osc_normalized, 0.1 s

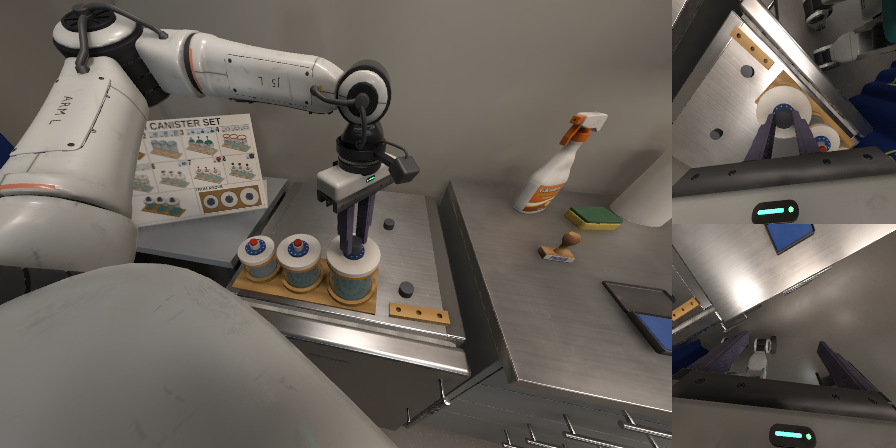R 400 -300 245, 0 0 -100, -11 -99 0, 128. L 390 224 157, 0 0 -100, -99 16 0, 32. Base. Head 40 42. Camera 134 54 479, 57 48 -67, 64 -76 0

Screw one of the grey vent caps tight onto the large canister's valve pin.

[0.000, 0.000, 0.000, 0.000, 0.000, 0.000, -1.00, 0.000, 0.000, 0.000, 0.000, -0.001, -0.236, 0.66, 0.000, 0.000, 0.000, 0.000, 0.000]
